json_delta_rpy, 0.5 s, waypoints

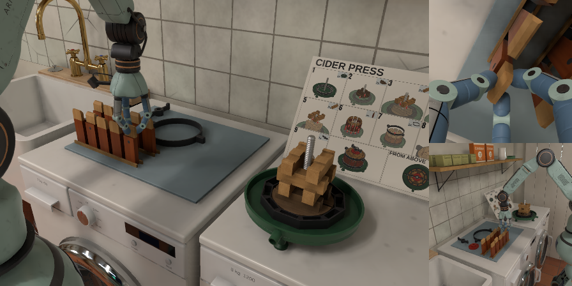R 440 155 114, -7 0 -100, 100 1 -7, 15, tips 0 -12 147, 14 10 147, -14 10 147. Base. Camera -161 -502 523, 74 49 -46, 55 -83 1

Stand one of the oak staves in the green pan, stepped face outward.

{"arm": {"position": {"x": -0.2, "y": -1.5, "z": 15.4}, "rotation": {"roll": 0.1, "pitch": 0.0, "yaw": -0.6}, "grip": 0.00, "thumb": {"thumb_x": 0.0, "thumb_y": 8.2, "thumb_z": -2.9}, "index": {"index_x": -4.3, "index_y": -9.2, "index_z": -3.3}, "middle": {"middle_x": 3.3, "middle_y": -8.3, "middle_z": -3.3}}, "base": {"forward": 0.0, "left": 0.3, "turn_left": 0.0}}
